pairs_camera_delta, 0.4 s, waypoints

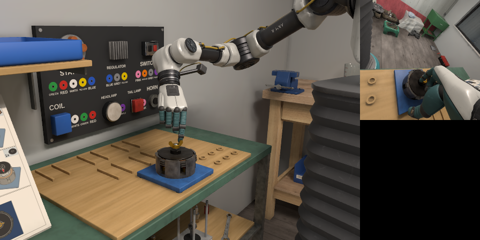R -6 38 923, -1 96 28, 18 28 -94, 48, tips 15 2 124, 15 85 126, 6 43 74, -10 40 66, -22 39 59. Base. Camera 405, 1 -96 -27

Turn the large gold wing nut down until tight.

position x=-3 y=+6 z=-21 rotation rx=-0.1 ry=-0.2 rz=-0.2 grip=+4 thumb thumb_x=+0 thumb_y=+0 thumb_z=+0 index index_x=+2 index_y=+8 index_z=-1 middle middle_x=-1 middle_y=+0 middle_z=+0 ring ring_x=+0 ring_y=+0 ring_z=-1 little little_x=+0 little_y=+0 little_z=+0 | base forward=+0 left=+0 turn_left=+0.0
